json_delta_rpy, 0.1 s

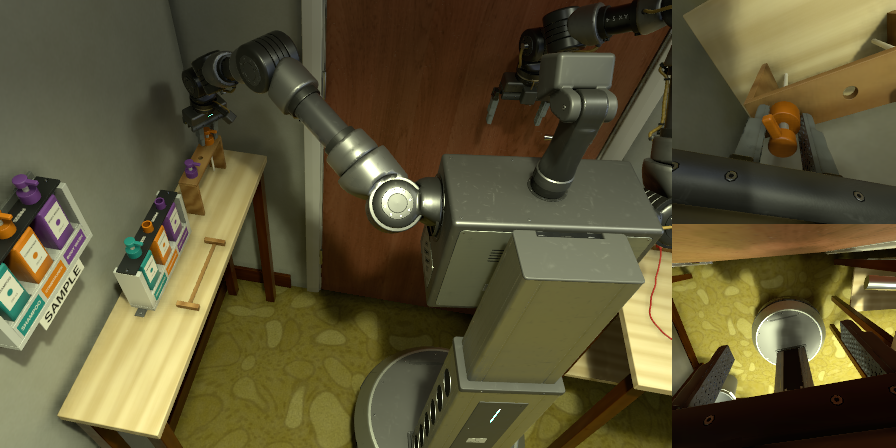R 452 -69 290, 0 0 -100, 0 -100 0, 110. L 506 731 141, 10 10 -99, -72 70 0, 31. Base. Camera -594 380 1107, 64 -1 -77, 2 -100 3

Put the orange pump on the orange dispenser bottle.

{"left": {"position": {"x": -0.9, "y": 0.2, "z": 13.0}, "rotation": {"roll": 0.0, "pitch": 0.0, "yaw": 3.5}, "grip": 0.01}}
